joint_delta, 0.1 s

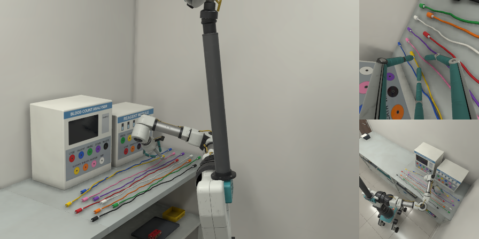R joints 79 87 -57 93 -145 113 92, 427 -769 950, -19 -77 -61, 15 60 -79, 38, tips 0 -25 200, 22 13 199, -22 12 200. Torso joints 221. Base. Camera -2 1280 1660, 15 -96 -23, -98 -17 6

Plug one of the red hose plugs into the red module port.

R498514502518510509505501t500500500i500500500m500500500 B500500500
